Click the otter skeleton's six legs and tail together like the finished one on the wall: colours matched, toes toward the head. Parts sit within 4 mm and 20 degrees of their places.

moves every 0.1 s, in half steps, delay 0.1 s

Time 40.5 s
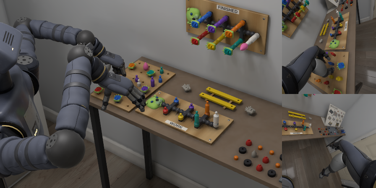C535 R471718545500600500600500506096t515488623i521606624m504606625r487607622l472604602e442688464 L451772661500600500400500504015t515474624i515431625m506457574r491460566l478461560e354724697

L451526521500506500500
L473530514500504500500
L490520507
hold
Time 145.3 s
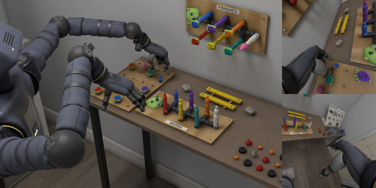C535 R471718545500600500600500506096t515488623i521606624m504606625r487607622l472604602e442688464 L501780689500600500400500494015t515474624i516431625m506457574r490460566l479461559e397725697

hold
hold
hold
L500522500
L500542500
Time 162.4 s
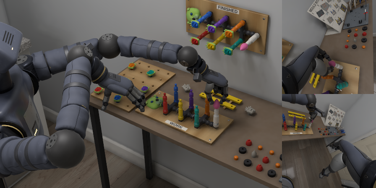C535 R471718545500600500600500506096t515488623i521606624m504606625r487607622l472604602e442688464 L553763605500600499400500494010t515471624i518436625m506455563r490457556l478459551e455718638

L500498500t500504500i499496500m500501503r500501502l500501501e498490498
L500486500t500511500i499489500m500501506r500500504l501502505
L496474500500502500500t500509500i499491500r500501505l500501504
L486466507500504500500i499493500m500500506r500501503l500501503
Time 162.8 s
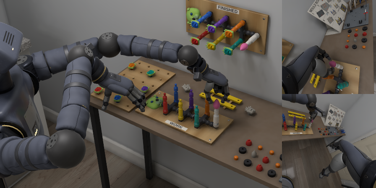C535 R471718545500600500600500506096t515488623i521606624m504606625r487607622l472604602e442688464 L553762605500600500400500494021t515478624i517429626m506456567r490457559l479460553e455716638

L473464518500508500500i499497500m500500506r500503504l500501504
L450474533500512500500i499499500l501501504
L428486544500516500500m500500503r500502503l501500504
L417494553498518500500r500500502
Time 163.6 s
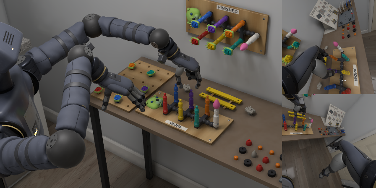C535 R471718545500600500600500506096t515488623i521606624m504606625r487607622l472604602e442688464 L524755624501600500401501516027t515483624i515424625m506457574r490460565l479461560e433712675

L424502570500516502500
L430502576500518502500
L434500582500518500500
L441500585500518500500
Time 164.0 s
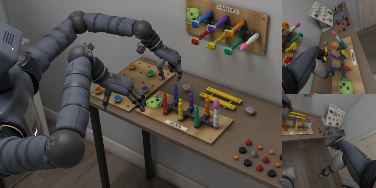C535 R471718545500600500600500506096t515488623i521606624m504606625r487607622l472604602e442688464 L508755640501600500404501529027t515483624i515424625m506457574r490460566l479461560e416716689

L449500589500518502500
L457502593500516502500
L463500596500516500500e441512523
L467500598500518500500e451506517
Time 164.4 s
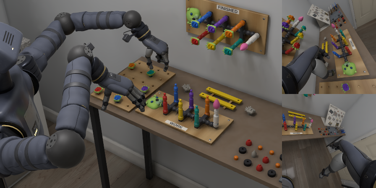C535 R471718545500600500600500506096t515488623i521606624m504606625r487607622l472604602e442688464 L498755660501600499409501541027t515483624i515424625m506457574r490460566l479461560e401720696

L474500600500518502500
L480502599500516502500
L484502599502516500500
L486514599502518500500
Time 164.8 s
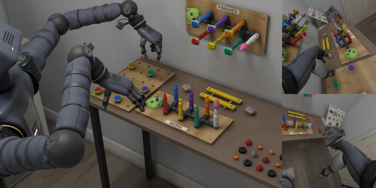C535 R471718545500600500600500506096t515488623i521606624m504606625r487607622l472604602e442688464 L493756682500600499415500552027t515483624i515424625m506457574r490460566l479461560e396722697

L487530593500518500500
L492556575500518500500
L497576554502516500500
L498582532502514500500
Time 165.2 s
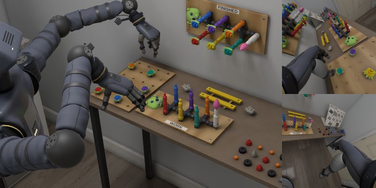C535 R471718545500600500600500506096t515488623i521606624m504606625r487607622l472604602e442688464 L491767699500600499422501563027t515483624i515424625m506457574r490460566l479461560e398725697

L499576514502514500500e512514495
L498562504502512500500e512510499
L500544500e508508500
L500524500500502500500
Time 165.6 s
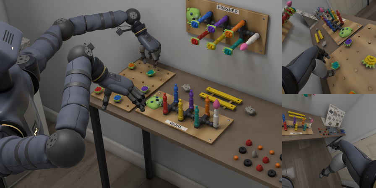C535 R471718545500600500600500506096t515488623i521606624m504606625r487607622l472604602e442687464 L490780701500600500428500569027t515483624i515424625m506457574r490460566l479461560e401728696

L500506500
hold
hold
hold
L500514498500504500500
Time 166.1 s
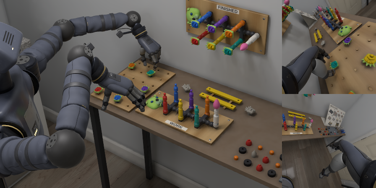C535 R471718545500600500600500506096t515488623i521606624m504606625r487607622l472604602e442688464 L490782701500600500428500569027t515483624i515424625m506457574r490460566l479461560e401728696

L500530498502506500500
L500534500
L500528502t500496500i500504500
L500518500t500495500i500505500
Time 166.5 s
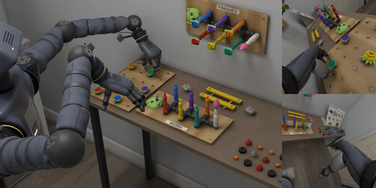C535 R471718545500600500600500506096t515488623i521606624m504606625r487607622l472604602e442688464 L490788701500600500430500571027t515483624i515424625m506457574r490460566l479461560e402730696

L500510498i500505500
Lt500496500i500505500
Lt500496500i500505500
Li500505500
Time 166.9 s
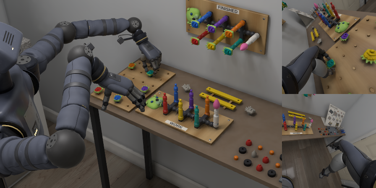C535 R471718545500600500600500506096t515488623i521606624m504606625r487607622l472604602e442688464 L491790701500600500430500571019t515478624i516430626m506457574r490460566l479461560e402731695

Lt500496500i500505500
Lt500496500i500505500
L500498500t499500500i500502500
L500488500t500494499i501508498m500500499r500500499l500500499
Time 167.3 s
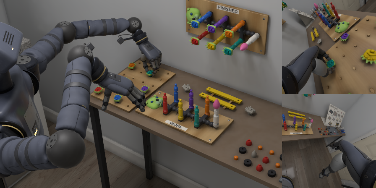C535 R471718545500600500600500506096t515488623i521606624m504606625r487607622l472604602e442688464 L491790701500600500430500571015t515475625i515433626m506457574r490460566l479461560e402731695

L500476500t501487497i502514496m500500497r500500497l500500497
L500460498500492500500t502482495i502517494
L500446496500482500500m500500497r500500497
L501430488500474500500t502481495i502517495m500500497r500500497l501499498
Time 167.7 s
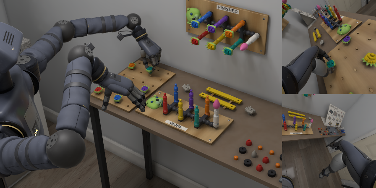C535 R471718545500600500600500506096t515488623i521606624m504606625r487607622l472604602e442688464 L491781701500600501425500567013t515474624i516436625m506456571r491460563l479461557e400729696

L505420478500468500500m500500497l501499498
L508422462500466500500m500500497r500500497l501499498
L509428447500464500500m500500497r500500497l500500498
L512440433500464502500e490480501
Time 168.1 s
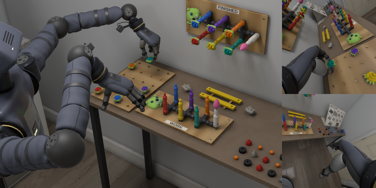C535 R471718545500600500600500506096t515488623i521606624m504606625r487607622l472604602e442688464 L492767694500600501413500549012t515474624i515436626m506456568r491460560l479460555e395726698

L516452423500464502500m500500497r499499497l500500498e502478498
L519466415498466502500
L521478413498466500500
L521488411500464500500m500499498r500499499l500499499
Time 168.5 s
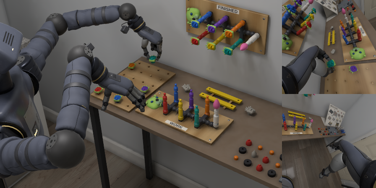C535 R471718545500600500600500506096t515488623i521606624m504606625r487607622l472604602e442688464 L495757677499600501403499524012t515474624i515436626m506456564r490460557l479460552e395722697

L521494409500464502500
L523498409498464502500
L525500410498464500500t501482495r500498499l500499499
L525502410498466500500
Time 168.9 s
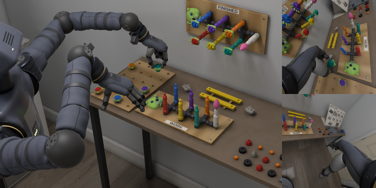C535 R471718545500600500600500506096t515488623i521606624m504606625r487607622l472604602e442688464 L501756655498600500400498494013t515474624i515436626m506455563r490458556l478458552e407718693

L527500412498466502500e576472458
L529500412500464502500e579468449
L531500412500464500500e579470442
L531500412500464500500
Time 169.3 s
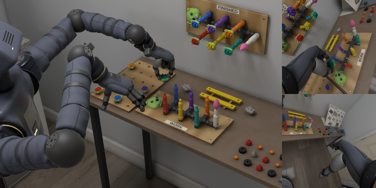C535 R471718545500600500600500506096t515488623i521606624m504606625r487607622l472604602e442688464 L507756636498600499405498468013t515474624i515436626m506455563r490457556l478458551e424712682

L533500414500464502500
L537502416498466502500
L544502421498466500500
L556504431500466500500
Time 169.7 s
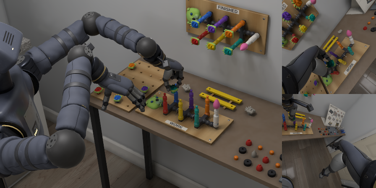C535 R471718545500600500600500506096t515488623i521606624m504606625r487607622l472604602e442688464 L516756618497600498417497444013t515474624i515436626m506455563r490457556l478458551e441709664

L567506444500466500500
L568508458498468500500e549500401
L562510468498472500500
L545512481500478500500
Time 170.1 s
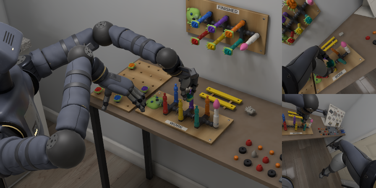C535 R471718545500600500600500506096t515488623i521606624m504606625r487607622l472604602e442688464 L529758608497600497431496428013t515474624i515436626m506455563r490457556l478458551e450709648

L526518491500486500500
L510514497500494498500
L502506502500498498500
hold
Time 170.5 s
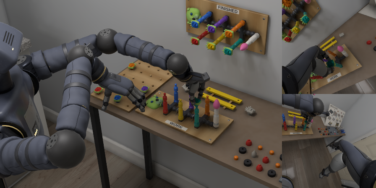C535 R471718545500600500600500506096t515488623i521606624m504606625r487607622l472604602e442688464 L534761606497600496438496422013t515474624i515436626m506455563r490457556l478458551e454712637

hold
L504498502t502481495i502517494
L506500506498500500500
L504504504
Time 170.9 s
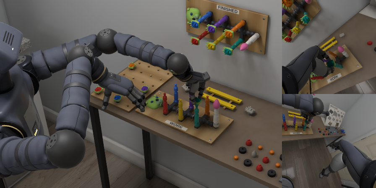C535 R471718545500600500600500506096t515488623i521606624m504606625r487607622l472604602e442688464 L535761607498600496438495421013t515474624i515436625m506455563r490457556l478458551e455712637

L500510502
L500514500
L500516500
L500516500
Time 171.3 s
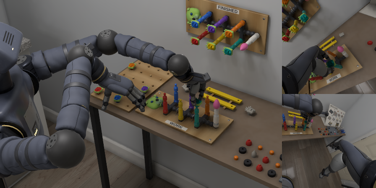C535 R471718545500600500600500506096t515488623i521606624m504606625r487607622l472604602e442688464 L535763607498600495438495421013t515474624i515436625m506455563r490457556l478458551e455713637

L500518502
L500516502500498502500
L500520502
L502518502500500502500
